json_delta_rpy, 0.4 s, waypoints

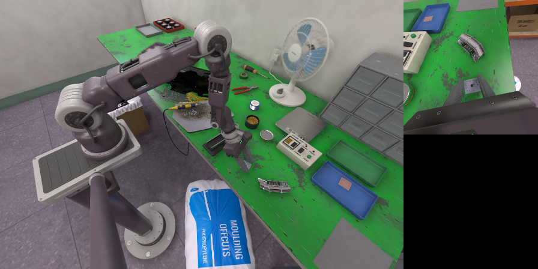R 511 -252 17, 17 -55 -82, -95 -30 0, 40. Camera 156 -400 631, 38 50 -78, 79 -61 0

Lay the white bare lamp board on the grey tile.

{"arm": {"position": {"x": 5.7, "y": 12.6, "z": 52.6}, "rotation": {"roll": 0.1, "pitch": -0.1, "yaw": 1.6}, "grip": 0.32}}
